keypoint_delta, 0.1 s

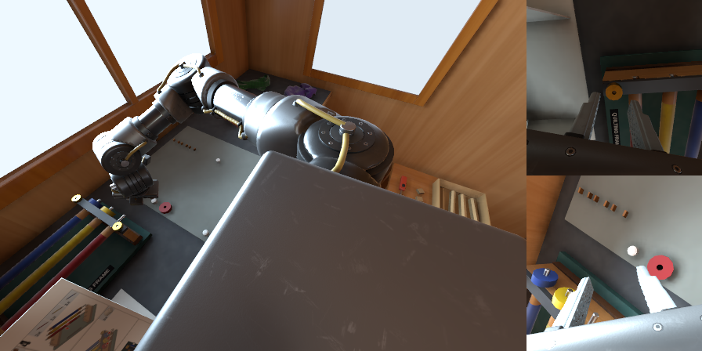R -411 586 360, -42 86 29, 90 36 25, 58. L -598 533 -47, 0 100 -1, -70 0 72, 37. Base. Head -64 53. Camera 705, 0 80 61, 100 0 0

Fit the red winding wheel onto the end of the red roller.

R513515480508499522509483536 L500500500500500500500501500 B500500500
